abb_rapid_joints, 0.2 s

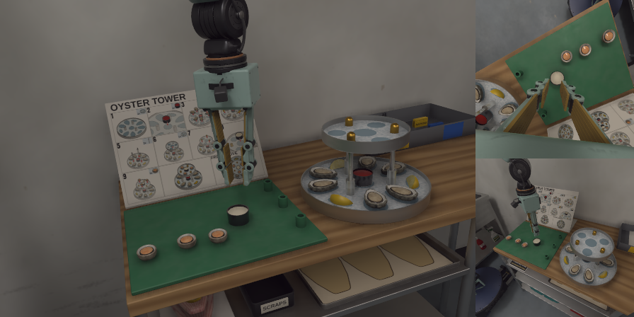R joints -33 42 114 -1 24 160, 616 382 137, 1 0 -100, -82 57 -1, 32. Torso joints 222. Base. Camera 400 -396 505, 25 89 -38, 95 -31 -9
MoveAbsJ [-33.3,41.6,114.3,-1.3,23.8,159.6], vmax, fine, tool0;
g_MoveTo 31.8;
Set_torso [222.0];
Set_base [0.0,0.0,0.0];

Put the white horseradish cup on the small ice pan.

MoveAbsJ [-33.5,42.5,115.2,-0.3,22.0,158.4], vmax, fine, tool0;
Set_base [0.0,0.1,0.0];
